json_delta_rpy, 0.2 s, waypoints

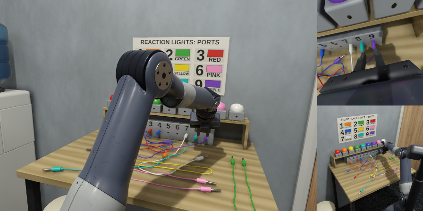R 688 -165 893, 66 7 -75, 12 -99 1, 27. Base. Camera -175 -219 1175, 94 28 -20, 29 -96 3

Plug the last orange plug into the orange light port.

{"arm": {"position": {"x": -11.8, "y": 10.4, "z": 1.6}, "rotation": {"roll": -1.0, "pitch": 1.8, "yaw": 15.5}, "grip": 0.33}, "base": {"forward": 0.1, "left": 0.0, "turn_left": 0.0}}
